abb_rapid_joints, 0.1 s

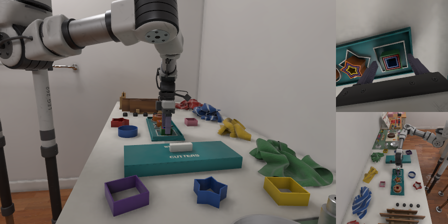R joints 6 102 -107 113 -85 70 81, 544 334 37, 0 0 -100, 40 -92 0, 81. Torso joints 636. Base. Camera 727 -426 272, -22 95 -21, 97 23 4
MoveAbsJ [5.9,102.4,-107.1,113.3,-84.9,69.6,81.2], vmax, fine, tool0;
g_MoveTo 81.3;
Set_torso [635.7];
Set_base [0.0,0.0,0.0];

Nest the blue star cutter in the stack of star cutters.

MoveAbsJ [9.3,104.8,-104.0,114.8,-81.9,71.3,77.5], vmax, fine, tool0;
Set_base [0.1,0.3,0.0];
